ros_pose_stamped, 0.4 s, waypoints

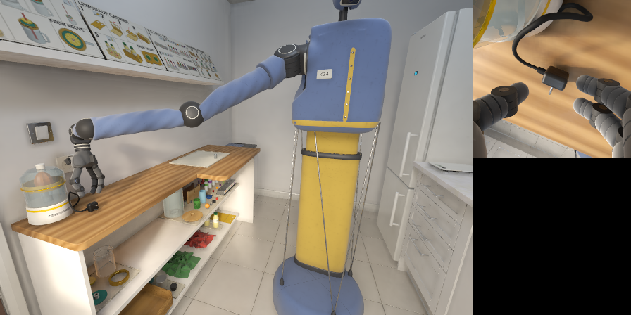R 742 -944 940, 16 22 -96, -92 -31 -22, 55, tips 0 -40 176, 15 38 178, -15 38 178. Base. Camera 1275 29 1328, -87 -41 -26, -43 91 0
pose: {position: {x: 0.7416, y: -0.9436, z: 0.9395}, orientation: {x: -0.809, y: 0.572, z: -0.001, w: 0.137}}
gripper: {position: 0.0551}
thumb: {thumb_x: 0.0000, thumb_y: -0.0397, thumb_z: 0.1765}
index: {index_x: 0.0152, index_y: 0.0379, index_z: 0.1777}
middle: {middle_x: -0.0152, middle_y: 0.0379, middle_z: 0.1781}
base: {forward: 0.0000, left: 0.0000, turn_left: 0.000}

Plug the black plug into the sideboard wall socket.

pose: {position: {x: 0.7485, y: -0.9435, z: 0.8887}, orientation: {x: -0.807, y: 0.575, z: -0.001, w: 0.136}}
gripper: {position: 0.0556}
thumb: {thumb_x: 0.0000, thumb_y: -0.0401, thumb_z: 0.1765}
index: {index_x: 0.0152, index_y: 0.0383, index_z: 0.1778}
middle: {middle_x: -0.0152, middle_y: 0.0383, middle_z: 0.1781}
base: {forward: -0.0001, left: 0.0000, turn_left: 0.000}
